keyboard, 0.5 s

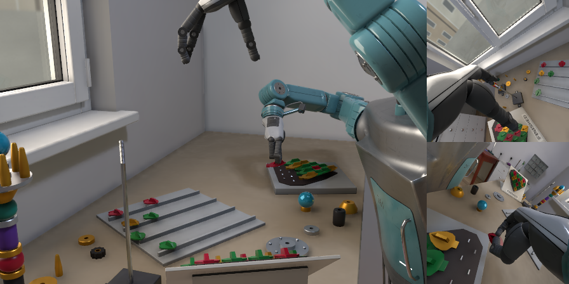R 181 386 1194, 7 99 -9, -25 -7 -97, 0, tips 18 36 106, 19 52 108, 7 45 63. L 12 48 761, 0 100 0, 100 0 6, 96, tips 15 12 123, 21 -106 124, 4 -106 125. Base. Camera 464, 0 26 97, 100 1 0

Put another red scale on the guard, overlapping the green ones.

R> d65 f10 w65 q8
